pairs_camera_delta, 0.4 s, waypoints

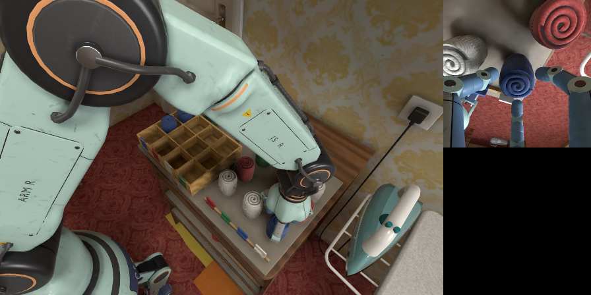R 145 182 608, 1 64 77, 59 62 -52, 56, tips 0 -36 146, 31 18 146, -32 18 146. Base. Camera 684, -1 -64 -77

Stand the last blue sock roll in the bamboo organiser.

position x=+0 y=+4 z=+6 rotation rx=+0.0 ry=+0.1 rz=+0.0 grip=-21 thumb thumb_x=+0 thumb_y=+8 thumb_z=-1 index index_x=-9 index_y=-5 index_z=-2 middle middle_x=+9 middle_y=-5 middle_z=-2 | base forward=+0 left=+0 turn_left=+0.0
